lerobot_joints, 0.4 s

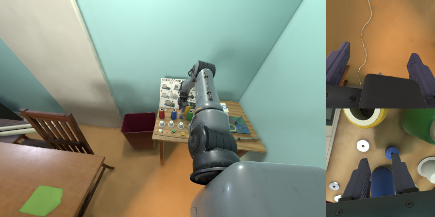R joints 19 106 -97 70 -15 35 47, 43 -817 86, 0 0 -100, -53 85 0, 35. L joints 15 -9 -29 82 -4 -99 34, 463 -7 9, 0 0 -100, 0 -100 0, 94. Torso joints 411. Base. Head -86 44. Camera 166 -82 798, 5 -72 -69, -100 -7 0
{"right_j1.pos": 19.0, "right_j2.pos": 106.3, "right_j3.pos": -97.3, "right_j4.pos": 69.7, "right_j5.pos": -14.6, "right_j6.pos": 35.4, "right_j7.pos": 47.1, "right_grip.pos": 37, "left_j1.pos": 15.0, "left_j2.pos": -9.2, "left_j3.pos": -28.6, "left_j4.pos": 81.8, "left_j5.pos": -4.0, "left_j6.pos": -99.4, "left_j7.pos": 33.8, "left_grip.pos": 100, "t1.pos": 410.8, "forward.pos": 0.0, "left.pos": 0.0, "turn_left.pos": 0.0, "pan.pos": -86.0, "tilt.pos": 43.8}

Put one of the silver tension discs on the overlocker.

{"right_j1.pos": 17.3, "right_j2.pos": 95.0, "right_j3.pos": -98.2, "right_j4.pos": 52.1, "right_j5.pos": -12.4, "right_j6.pos": 42.0, "right_j7.pos": 44.3, "right_grip.pos": 37, "left_j1.pos": 15.0, "left_j2.pos": -9.2, "left_j3.pos": -28.6, "left_j4.pos": 81.8, "left_j5.pos": -4.0, "left_j6.pos": -99.3, "left_j7.pos": 33.8, "left_grip.pos": 100, "t1.pos": 410.9, "forward.pos": 0.0, "left.pos": 0.1, "turn_left.pos": 0.0, "pan.pos": -86.0, "tilt.pos": 43.8}
